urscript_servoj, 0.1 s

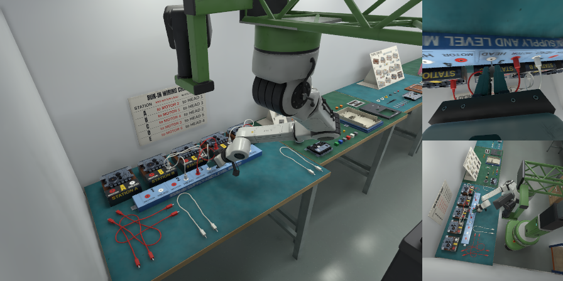R joints 87 56 -123 105 -158 28 -148, 763 -35 71, 71 26 -66, -35 94 0, 12. Torso joints 536. Base. Camera -74 448 812, 73 -43 -53, -54 -84 -5
servoj([1.5174, 0.9699, -2.1384, 1.8410, -2.7599, 0.4964, -2.5881])
rq_move(222)
set_torso([0.536])
set_base([0.000, 0.000, 0.0000])

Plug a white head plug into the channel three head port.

servoj([1.5129, 0.9646, -2.1390, 1.8299, -2.7632, 0.4908, -2.5877])
rq_move(255)
set_base([0.000, 0.000, -0.0003])
